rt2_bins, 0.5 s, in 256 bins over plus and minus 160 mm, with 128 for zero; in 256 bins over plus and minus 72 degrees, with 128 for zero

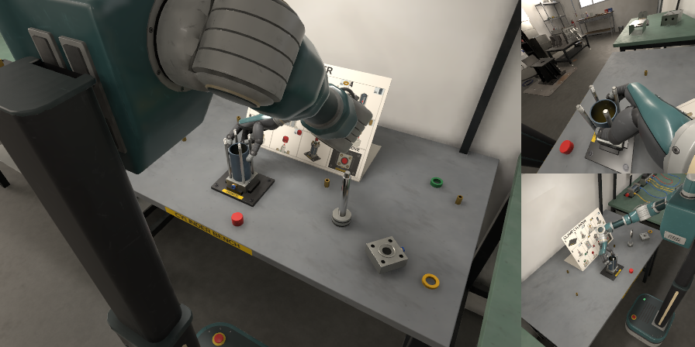R 377 115 119, -74 1 -67, 1 100 1, 48, tips 16 14 124, 24 77 125, 7 78 125, -10 43 56, -22 42 51. Base. Camera -249 -388 771, 61 42 -67, 53 -85 -6

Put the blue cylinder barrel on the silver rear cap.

0 128 128 128 128 128 128 96 128 114 128 128 138 129 128 138 129 128 128 128 128 128 128 128 128 128
